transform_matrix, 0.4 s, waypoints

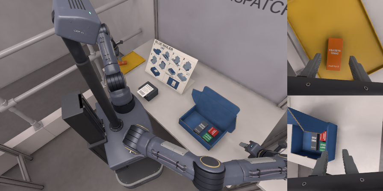R 558 -407 1000, 12 57 -81, 43 -77 -47, 30. L 180 714 883, 26 -5 -96, -20 -98 0, 60. Base. Camera 57 -488 1831, 14 58 -80, 93 -35 -9
right matrix: 0.892 0.434 0.124 0.558 0.295 -0.769 0.567 -0.407 0.342 -0.469 -0.814 1.000; gripper: 0.030
left matrix: 0.945 -0.199 0.260 0.180 -0.192 -0.980 -0.054 0.714 0.265 0.001 -0.964 0.883; gripper: 0.060
base: 0.000 0.000 0.000

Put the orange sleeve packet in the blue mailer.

right matrix: 0.892 0.434 0.124 0.557 0.295 -0.769 0.568 -0.407 0.342 -0.470 -0.814 1.000
left matrix: 0.945 -0.197 0.259 0.181 -0.190 -0.980 -0.052 0.714 0.264 0.000 -0.964 0.821
